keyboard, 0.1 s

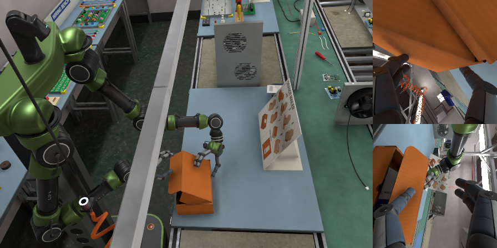R -199 1120 931, 74 22 63, 10 -97 23, 80, tips 0 -49 146, 12 48 147, -12 48 147. L -42 1237 974, -48 42 -77, 61 79 5, 100, tips 0 59 146, 12 -58 147, -12 -59 147. Base. Camera 1342, -8 69 72, 99 11 0

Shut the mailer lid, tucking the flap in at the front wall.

R> f1 w1 x1
